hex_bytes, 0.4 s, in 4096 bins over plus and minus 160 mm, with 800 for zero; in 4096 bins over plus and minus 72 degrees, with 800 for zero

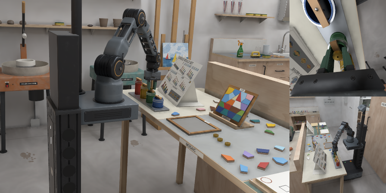R 68 466 1923, 0 100 0, -98 0 -22, 25. Base. Camera 1426, 1 27 96, 100 -5 0

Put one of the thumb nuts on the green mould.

8008008007FF7FF879944800800800
